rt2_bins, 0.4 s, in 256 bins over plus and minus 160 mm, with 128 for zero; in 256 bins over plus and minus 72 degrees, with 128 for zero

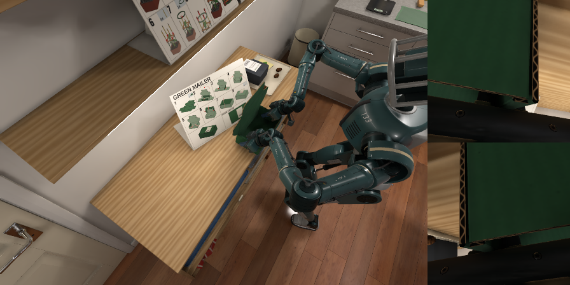R 489 -70 887, 60 -16 -78, 25 97 0, 9. L 545 143 887, 60 -16 -79, 25 97 0, 9. Base. Camera 468 768 1863, 19 -50 -85, -94 -34 0

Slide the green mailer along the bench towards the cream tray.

0 128 128 128 128 128 128 255 128 128 128 128 128 128 255 124 101 129
